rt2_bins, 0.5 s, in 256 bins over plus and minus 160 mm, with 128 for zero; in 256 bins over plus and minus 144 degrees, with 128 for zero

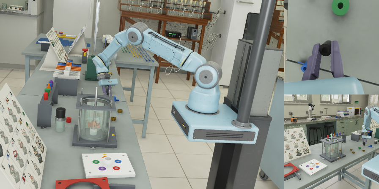R 504 -323 841, -20 46 -87, 92 39 0, 19. Base. Camera 664 1474 1421, -19 -94 -29, -98 16 12

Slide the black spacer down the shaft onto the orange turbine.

0 143 194 163 128 128 123 222 128 128 128
